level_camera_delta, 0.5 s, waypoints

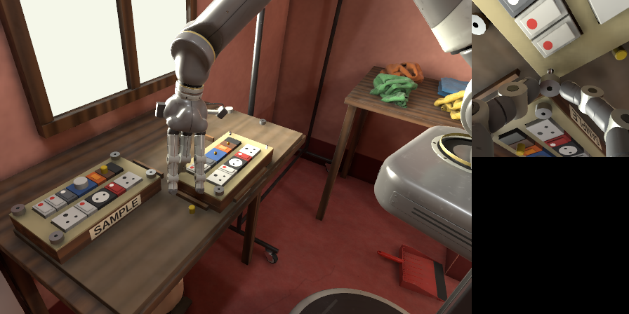R -115 461 640, -17 98 -6, 35 1 -93, 20, tips 0 -23 175, 30 107 171, 0 20 177, -30 103 174. Camera 566, 4 57 82, 100 -7 0

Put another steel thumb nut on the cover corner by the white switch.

R500513500500500500485t500508497i500502499m500489496r500505496
